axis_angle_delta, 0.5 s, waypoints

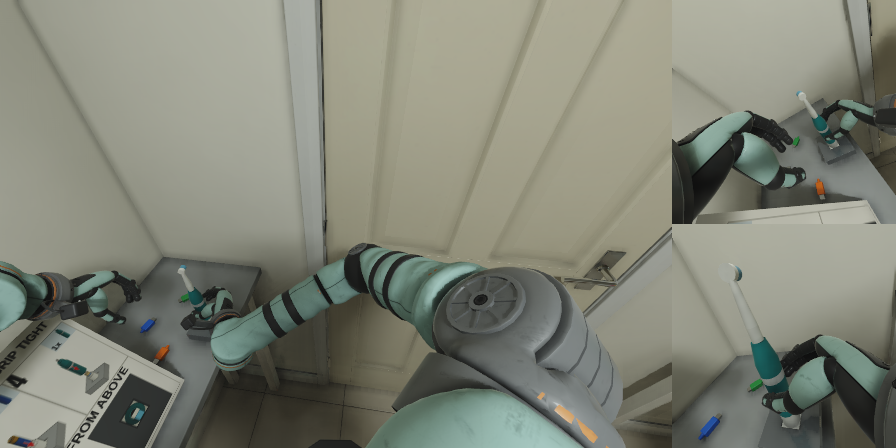R 554 -106 104, 76 45 -47, 51 -86 0, 34, tips 12 16 105, 17 62 105, 3 63 105. L 533 6 233, -11 -13 -99, -78 63 1, 33, tips 13 -17 104, 21 -62 106, 5 -62 106. Base. Camera 58 -61 677, 54 -55 -64, -71 -71 1

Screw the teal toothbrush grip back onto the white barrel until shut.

right position: 0.3 0.0 0.2; rotation: 0.02 -0.01 1.00 47.5; gripper: 3.4; thumb: 0.0 -0.1 0.0; index: 0.1 0.0 0.0; middle: 0.0 0.0 0.0
left position: 0.0 0.1 0.0; gripper: 3.3; thumb: 0.0 0.0 0.0
base: 0.0 0.0 0.0
